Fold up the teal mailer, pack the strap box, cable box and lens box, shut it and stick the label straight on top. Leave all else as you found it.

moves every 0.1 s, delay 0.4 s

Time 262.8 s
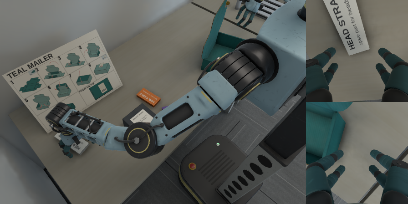C554 R620684523469595497514508599052t519466631i519534631m481534631r481466631e673629457 L421695341499600500579501561083t519550631i519450631m481450631r481550631e490627310

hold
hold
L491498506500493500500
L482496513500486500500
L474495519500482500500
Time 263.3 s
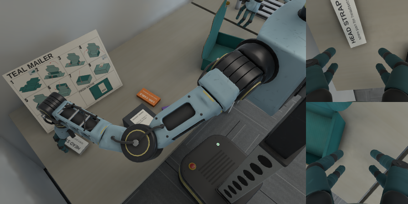C554 R620684523469595497514508599052t519466631i519534631m481534631r481466631e672629457 L421687341500600500580500561083t519550631i519450631m481450631r481550631e489625308

L472494521500481501500
L472494521500481501500
L475494520500482501500
L483495514500488501500
L492496508
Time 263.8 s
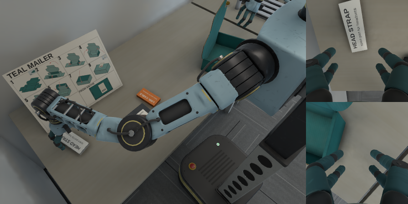C554 R620684523469595497514507599052t519466631i519534631m481534631r481466631e672629457 L413686346501600500567499574083t519550631i519450631m481450631r481550631e485624321

L498498502499498501500
L500499500
hold
hold
hold
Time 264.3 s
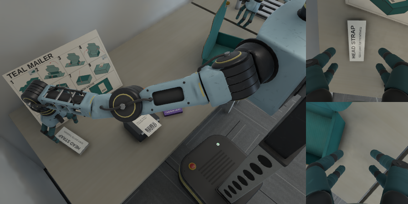C554 R620684523469595497514508599052t519466631i519534631m481534631r481466631e673629457 L406684352501600500554499584083t519550631i519450631m481450631r481550631e480618335

L501500499
R501499499e500502501 L501502499e500503500
Re501505501 L501506499e500507500
Re501508502 L501511499e500512500
R501498499e502511502 L501515499e500516500
Re502513503 L501518499e500520500
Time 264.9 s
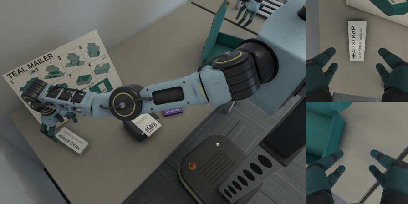C554 R620684523469595497514508599052t519466631i519534631m481534631r481466631e673629457 L406684352500600500554500584083t519550631i519450631m481450631r481550631e480618336

Re502515503 L501521499e500522501
Re501516503 L502523500e500524501
Re501517504 L502524500e500525501
Re501517504 L501524500e500525501
R500500499e500516504 L501523499e500524501
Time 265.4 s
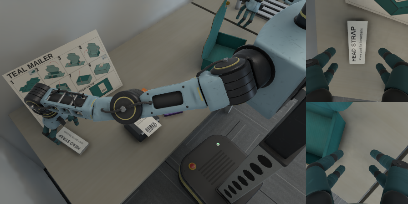C554 R621684523469595497514507599052t519466631i519534631m481534631r481466631e674634457 L406691352500600500554500584083t519550631i519450631m481450631r481550631e480626335

Re500515504 L501520499e500521501
Re499513503 L501518499e500518501
R501500499e499511503 L501515499e500515501
Re499508502 L501511499e500511501
Le501506501
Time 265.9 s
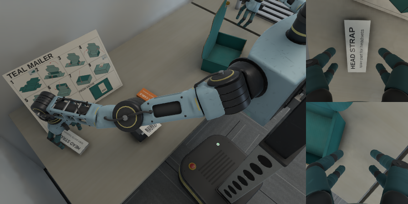C554 R620684523469595497514507599052t519466631i519534631m481534631r481466631e675641459 L406701352500600500554500584083t519550631i519450631m481450631r481550631e480636335

hold
hold
L502501500
L502505500
L502510500
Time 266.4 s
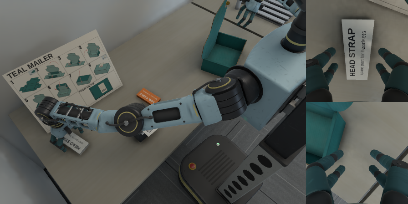C554 R620684523469595497514507599052t519466631i519534631m481534631r481466631e676644459 L406706352500600500554500584083t519550631i519450631m481450631r481550631e480641335

L502513500
L502513499
L502509499
hold
L501501499
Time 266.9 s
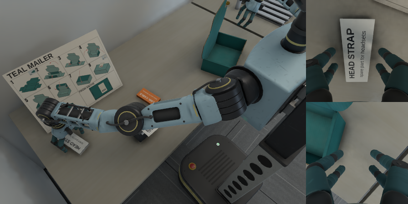C554 R620684523469595497514508599052t519466631i519534631m481534631r481466631e676644459 L406709352500600500554500584083t519550631i519450631m481450631r481550631e480640337

hold
hold
Lt500495500i500505500m500505500r500494500
Lt500489500i500511500m500511500r500488500
Lt500489500m500511500r500488500
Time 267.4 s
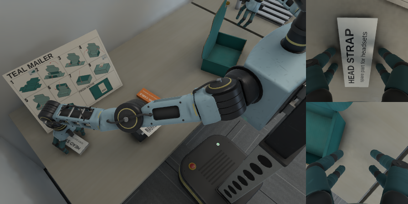C554 R621684523469595497514508599052t519466631i519534631m481534631r481466631e676644459 L406712352500600500554500584083t519550631i519450631m481450631r481550631e480640339

Lt500488500i500511500m500511500r500488500
Lt500490500i500511500m500511500r500490500
Lt500495500i500510500m500505500r500495500
Lt500499500i500505500m500500499r500499500
Lt500496499i500506499m500506499r500493499
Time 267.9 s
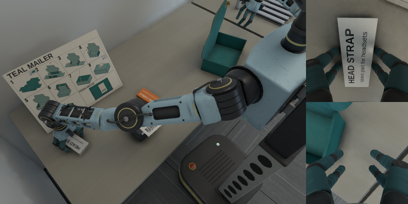C554 R621684523469595497514508599052t519466631i519534631m481534631r481466631e676644459 L406712352500600500554500584063t519539631i519459631m481460631r481538631e480640339

Lt500488498i500516497m500518497r500483497
Lt500482496i500526494m500527494r500473493
Lt500482496i500528493m500528493r500472492
hold
Lt500484497i500526494r500475493
Lt500485497i500525494m500525494r500476494
hold
Lt500486497i500524495m500524495r500477494
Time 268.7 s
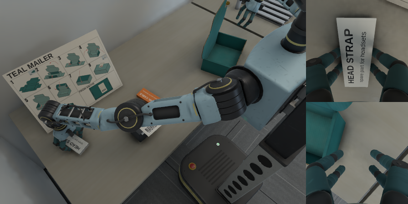C554 R621684523469595497514508599052t519466631i519534631m481534631r481466631e676644459 L406712352500600500554500584051t519532630i519465631m481465631r481532631e480640339

hold
R500500499 L502499500i500523495
Re498498500 L502497500e501499498
Re498496499 L502493499e501494498
R501500499e498492499 L501487499e500488500
Re498490498 L501482499e500483501
Re497488498 L501479499e500481500
Re496487498 L502477499e501481499
Re496486497 L502476499e501480498
R501501499e496485497 L502474500e501479499
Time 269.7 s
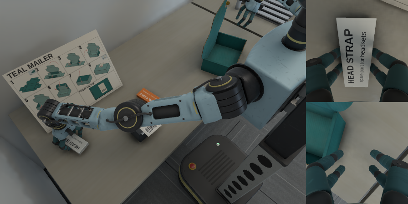C554 R620684523469595497514508599052t519466631i519534631m481534631r481466631e675642459 L406708352500600500554500584051t519532630i519465631m481465631r481532631e480637338

Re496484498 L501474500e500477500
R501500499e495485498 L501475500e500478500
Re495486498 L501478499e500478501
Re495486498 L502480499e500478502
R501499499e495486498 L502484499e500477505
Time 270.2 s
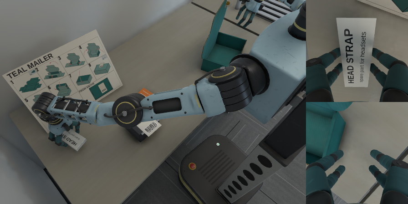C554 R620685523469595497514508599052t519466631i519534631m481534631r481466631e674635458 L406698352500600500554500584051t519532630i519465631m481465631r481532631e480628337

Re495489499 L502488500e500482505
L501492500e501488504
Le501496503
hold
hold
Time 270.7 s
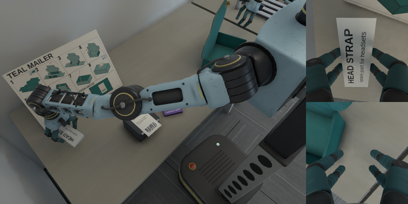C554 R621684523469595497514508599052t519466631i519534631m481534631r481466631e673629457 L406690352500600500554500584051t519532630i519465631m481465631r481532631e480619338

L502499499
L502499499
hold
L502496498
L508483495501499501500
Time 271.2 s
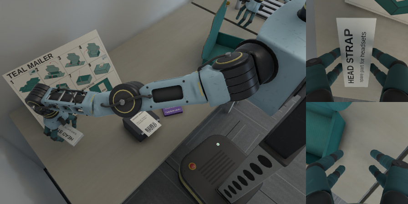C554 R621685523469595497514508599052t519466631i519534631m481534631r481466631e673629457 L406689352500600500554500584051t519532630i519465631m481465631r481532631e480618338

L513471493
L513474493500500500500
L509485496
hold
R500500501
hold
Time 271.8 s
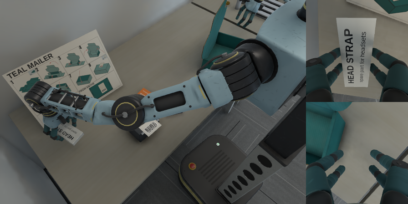C554 R620684523469595497514508599052t519466631i519534631m481534631r481466631e673629457 L409683351499600500553500585051t519532630i519465631m481465631r481532631e482623327

hold
hold
L502498498
hold
L502498499
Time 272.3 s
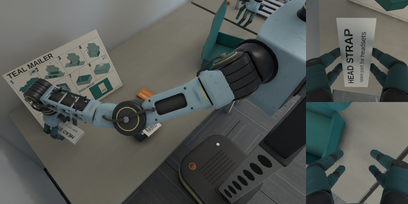C554 R620684523469595497514508599052t519466631i519534631m481534631r481466631e673629457 L410682351500600500553500585051t519532630i519465631m481465631r481532631e482623326

hold
hold
hold
L501499499 B500499500
B499492500
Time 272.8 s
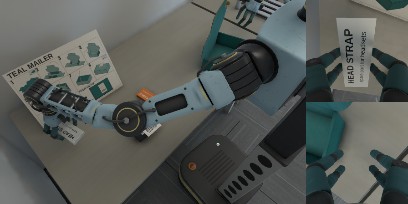C554 R620684523469595497514508599052t519466631i519534631m481534631r481466631e673629457 L410681350500600500553500585051t519532630i519465631m481465631r481532631e483623326

B497479500
B494465500
B492454500
B492446500
B491442501
B491443501
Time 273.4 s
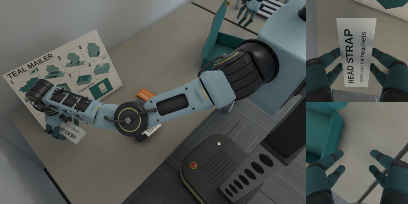C554 R624684526470595497514507599052t519466631i519534631m481534631r481466631e680629461 L414682353501600500553499585051t519532630i519465631m481465631r481532631e490623330

B492448501
B494456500
B495467500
B497480500
hold
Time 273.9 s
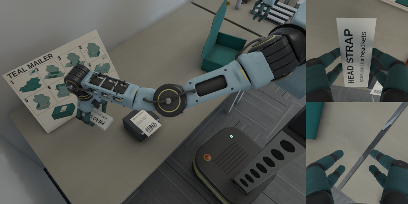C554 R652685541469595497514508599052t519466631i519534631m481534631r481466631e706629476 L441681368500600500553500585051t519532630i519465631m481465631r481532631e516623345

hold
hold
hold
hold
hold
